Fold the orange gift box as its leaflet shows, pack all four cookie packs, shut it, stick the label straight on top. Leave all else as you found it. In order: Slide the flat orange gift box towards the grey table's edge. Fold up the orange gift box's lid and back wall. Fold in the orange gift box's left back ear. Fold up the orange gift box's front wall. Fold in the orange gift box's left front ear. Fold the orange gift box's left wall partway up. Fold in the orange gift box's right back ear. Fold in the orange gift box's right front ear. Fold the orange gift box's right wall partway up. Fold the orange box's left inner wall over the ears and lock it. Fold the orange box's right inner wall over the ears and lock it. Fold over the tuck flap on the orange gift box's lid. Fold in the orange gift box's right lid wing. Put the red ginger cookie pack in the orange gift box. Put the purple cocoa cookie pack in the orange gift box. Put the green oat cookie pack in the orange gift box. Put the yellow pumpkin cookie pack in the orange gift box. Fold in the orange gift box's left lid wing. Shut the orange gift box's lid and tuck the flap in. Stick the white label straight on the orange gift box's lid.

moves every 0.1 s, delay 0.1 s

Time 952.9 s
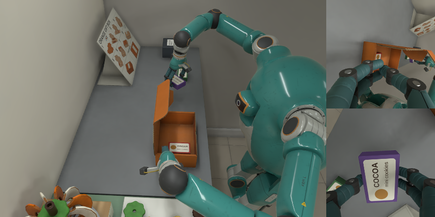C543 R517700518491599510427500431052t500465645i512534647m488534647e564646575 L501683388493565576494424564000t500506645i512497646m488497646e572663317

R525500447500469499500e474504479
R522500447499471500500
R517501446499474500500
R510499444500478500500
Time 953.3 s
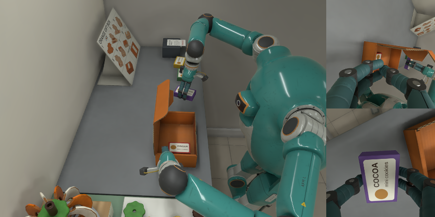C543 R527700495488599505465500406052t500465645i512534647m488534647e553648566 L501683388493565576493424564000t500506645i512497646m488497646e572664317

R504500443500482499500
R498501443500485499500
R490503446499489500500
R483509451499493500500
